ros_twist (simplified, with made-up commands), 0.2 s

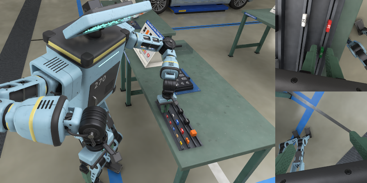R 372 -425 332, 0 0 -100, 0 -100 0, 110. L 379 224 34, 0 -1 -100, -73 -69 1, 19. Base. Camera 633 -694 952, -34 69 -64, 88 47 4

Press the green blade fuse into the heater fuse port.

right_twist: {linear: {x: 0.000, y: 0.000, z: 0.000}, angular: {x: 0.00, y: 0.00, z: 0.00}}
right_gripper: {position: 0.110}
left_twist: {linear: {x: 0.000, y: 0.000, z: 0.000}, angular: {x: 0.00, y: 0.00, z: 0.00}}
left_gripper: {position: 0.019}
cmd_vel: {linear: {x: 0.000, y: 0.000}, angular: {z: 0.00}}
